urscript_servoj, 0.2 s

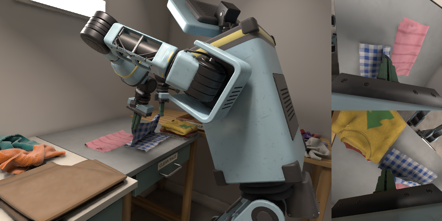R joints 113 35 -92 107 89 -89 19, 467 -141 945, -1 -1 -100, -79 61 0, 3. L joints 138 22 -125 120 81 -59 13, 444 92 924, 27 0 -96, 96 8 27, 2. Torso joints 434. Base. Camera -200 792 1192, 55 -81 -19, -82 -57 7
servoj([1.9652, 0.6191, -1.5975, 1.8659, 1.5550, -1.5538, 0.3313]) # right
rq_move(249) # right
servoj([2.4009, 0.3877, -2.1731, 2.0953, 1.4091, -1.0304, 0.2190]) # left
rq_move(251) # left
set_torso([0.434])
set_base([0.000, 0.000, 0.0000])

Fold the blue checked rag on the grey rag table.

servoj([1.9624, 0.5823, -1.5822, 1.7463, 1.5628, -1.5557, 0.2220]) # right
rq_move(248) # right
servoj([2.3666, 0.4002, -2.1364, 1.9211, 1.6316, -1.0545, -0.0665]) # left
rq_move(248) # left
set_base([0.000, 0.000, 0.0001])
